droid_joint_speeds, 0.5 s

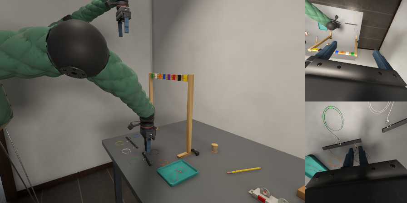R joints 97 42 -124 96 -89 60 -122, 797 -267 28, 0 -1 -100, 10 99 -1, 16. L joints 127 20 -100 82 -57 98 -118, 766 -31 650, 0 0 -100, 0 100 0, 110. Torso joints 698. Camera 490 -966 451, 43 88 -21, 90 -44 -1

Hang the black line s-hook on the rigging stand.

[-0.04, -0.01, 0.00, -0.02, -0.02, -0.03, -0.01, 0.86, 0.00, 0.00, 0.00, 0.00, 0.00, 0.00, 0.00, 0.00, 0.000]
